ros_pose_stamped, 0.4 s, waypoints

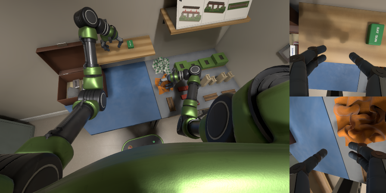R 489 -258 102, 13 48 -87, -22 -84 -50, 46, tips 0 -32 145, 12 31 147, -12 31 147. L 697 34 341, 28 0 -96, 0 -100 -1, 50, tips 0 34 146, 12 -33 147, -12 -33 146. Base. Camera 93 -15 879, 40 -10 -91, -24 -97 0
right_pose: {position: {x: 0.4889, y: -0.2579, z: 0.1017}, orientation: {x: -0.958, y: 0.125, z: -0.035, w: 0.254}}
right_gripper: {position: 0.0465}
right_thumb: {thumb_x: 0.0000, thumb_y: -0.0321, thumb_z: 0.1453}
right_index: {index_x: 0.0115, index_y: 0.0315, index_z: 0.1469}
right_middle: {middle_x: -0.0115, middle_y: 0.0314, middle_z: 0.1469}
left_pose: {position: {x: 0.6970, y: 0.0342, z: 0.3407}, orientation: {x: -0.990, y: 0.002, z: -0.139, w: 0.002}}
left_gripper: {position: 0.0502}
left_thumb: {thumb_x: 0.0000, thumb_y: 0.0343, thumb_z: 0.1455}
left_index: {index_x: 0.0115, index_y: -0.0330, index_z: 0.1469}
left_middle: {middle_x: -0.0115, middle_y: -0.0330, middle_z: 0.1465}
base: {forward: 0.0000, left: 0.0000, turn_left: 0.000}

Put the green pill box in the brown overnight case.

right_pose: {position: {x: 0.4889, y: -0.2581, z: 0.1017}, orientation: {x: -0.958, y: 0.125, z: -0.035, w: 0.255}}
right_gripper: {position: 0.0462}
right_thumb: {thumb_x: 0.0000, thumb_y: -0.0315, thumb_z: 0.1453}
right_index: {index_x: 0.0115, index_y: 0.0310, index_z: 0.1469}
right_middle: {middle_x: -0.0115, middle_y: 0.0310, middle_z: 0.1469}
left_pose: {position: {x: 0.7487, y: -0.0754, z: 0.3205}, orientation: {x: -0.991, y: 0.005, z: -0.130, w: 0.001}}
left_gripper: {position: 0.0508}
left_thumb: {thumb_x: 0.0000, thumb_y: 0.0344, thumb_z: 0.1456}
left_index: {index_x: 0.0115, index_y: -0.0329, index_z: 0.1469}
